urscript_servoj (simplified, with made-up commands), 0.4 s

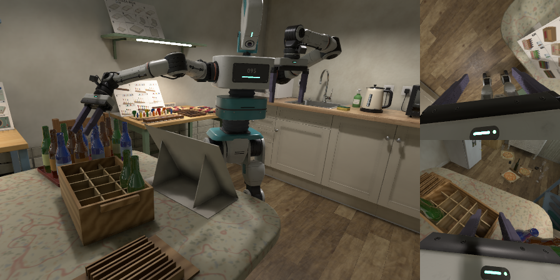R joints 98 30 102 90 129 72 -93, 332 -788 992, 55 -43 -71, -62 -78 -1, 52. L joints 116 17 -94 87 -65 95 -109, 439 37 1129, 0 0 -100, 0 -100 0, 128. Torso joints 399. Base. Camera 1362 -558 1250, -92 27 -28, 27 96 4
right: servoj([1.7065, 0.5191, 1.7751, 1.5673, 2.2578, 1.2582, -1.6308])
right: rq_move(152)
left: servoj([2.0275, 0.2951, -1.6461, 1.5240, -1.1375, 1.6499, -1.9100])
left: rq_move(0)
set_torso([0.399])
set_base([0.000, 0.000, 0.0000])

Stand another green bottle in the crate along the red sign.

right: servoj([1.6853, 0.5989, 1.7644, 1.5145, 2.2603, 1.0769, -1.4243])
